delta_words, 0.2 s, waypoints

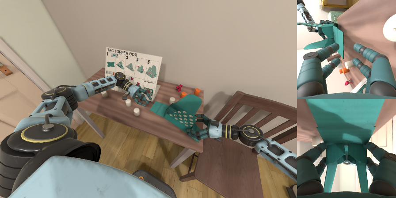R 235 494 254, -75 47 45, -51 0 -86, 79, tips 18 -48 131, 19 48 131, -19 49 131, -19 -49 131. L -11 471 401, 78 42 -46, -36 91 22, 28, tips 19 22 131, 19 -22 131, -19 -22 131, -19 22 131. Base. Head 27 48. Camera 567, 0 74 67, 100 0 0

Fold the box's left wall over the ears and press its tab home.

R close 1t500500500i500500500m500474499r500526499 L right 15 down 40 near 10 open 1t500500500i500500500m500499500r500500499 B500500500
